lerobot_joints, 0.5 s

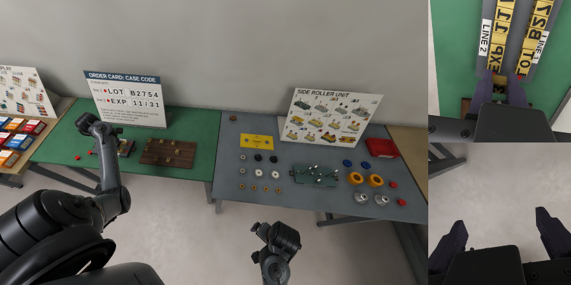R joints -2 10 -36 114 24 -108 13, 350 -100 922, 0 0 -100, 0 -100 0, 94. L joints 1 19 62 89 43 -106 21, 186 712 946, 8 5 -100, 81 58 9, 21. Torso joints 548. Base. Head 42 59. Camera 211 46 1666, 39 35 -85, 67 -74 0
{"right_j1.pos": -1.5, "right_j2.pos": 10.3, "right_j3.pos": -35.8, "right_j4.pos": 114.3, "right_j5.pos": 24.2, "right_j6.pos": -108.5, "right_j7.pos": 13.3, "right_grip.pos": 100, "left_j1.pos": 0.7, "left_j2.pos": 19.2, "left_j3.pos": 62.0, "left_j4.pos": 89.1, "left_j5.pos": 43.4, "left_j6.pos": -106.4, "left_j7.pos": 20.8, "left_grip.pos": 22, "t1.pos": 548.0, "forward.pos": 0.0, "left.pos": 0.0, "turn_left.pos": 0.0, "pan.pos": 42.0, "tilt.pos": 58.5}

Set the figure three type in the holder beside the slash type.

{"right_j1.pos": -1.5, "right_j2.pos": 10.3, "right_j3.pos": -35.7, "right_j4.pos": 114.3, "right_j5.pos": 24.2, "right_j6.pos": -108.5, "right_j7.pos": 13.3, "right_grip.pos": 100, "left_j1.pos": 7.4, "left_j2.pos": 29.0, "left_j3.pos": 78.9, "left_j4.pos": 69.3, "left_j5.pos": 35.8, "left_j6.pos": -95.3, "left_j7.pos": 9.7, "left_grip.pos": 0, "t1.pos": 548.0, "forward.pos": 0.0, "left.pos": -0.1, "turn_left.pos": 0.0, "pan.pos": 41.9, "tilt.pos": 58.5}
